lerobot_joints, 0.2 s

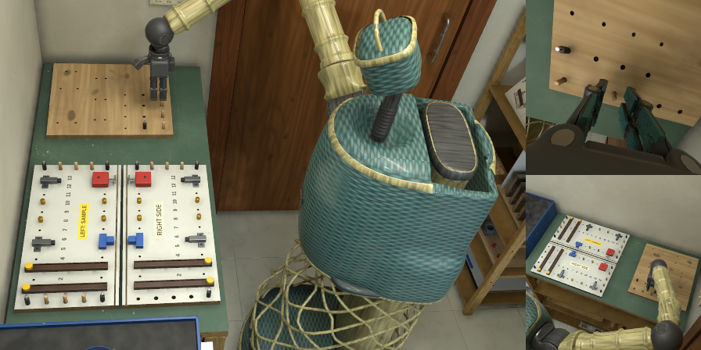R joints 150 52 15 111 -64 -62 20, 653 -446 85, 0 0 -100, 16 -99 0, 30. Torso joints 579. Base. Camera 479 1203 1472, -9 -69 -72, -99 -1 14
{"j1.pos": 150.0, "j2.pos": 52.4, "j3.pos": 15.0, "j4.pos": 111.0, "j5.pos": -63.9, "j6.pos": -61.8, "j7.pos": 19.8, "grip.pos": 27, "t1.pos": 579.2, "forward.pos": 0.0, "left.pos": 0.0, "turn_left.pos": 0.0}

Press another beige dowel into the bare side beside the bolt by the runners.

{"j1.pos": 149.2, "j2.pos": 52.2, "j3.pos": 14.5, "j4.pos": 110.5, "j5.pos": -64.6, "j6.pos": -60.9, "j7.pos": 19.6, "grip.pos": 27, "t1.pos": 579.3, "forward.pos": 0.0, "left.pos": 0.0, "turn_left.pos": 0.0}
